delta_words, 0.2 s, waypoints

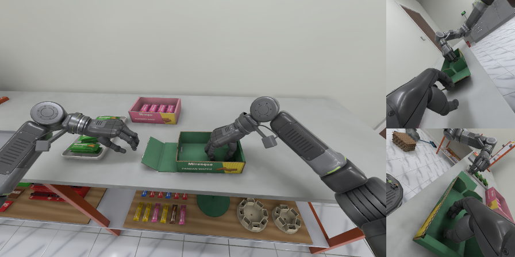R 90 423 325, -1 100 1, -100 -1 -1, 31, tips 15 23 125, 23 70 125, 6 70 125, -10 40 67, -22 39 60. L -230 381 334, 38 92 4, -92 39 -9, 31, tips 15 -24 124, 23 -70 125, 6 -70 125, -10 -40 66, -22 -39 60. Base. Head 4 28. Camera 1221, -1 66 75, 100 1 0

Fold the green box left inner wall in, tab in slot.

R down 9 near 1 tipleft 1 close 1t498501500i500500500m500499499r500500500l501500499 L right 3 down 13 away 1 tipnear 1 tipleft 7t500500500i501500500m500500500r500500501l500501500 B500499500
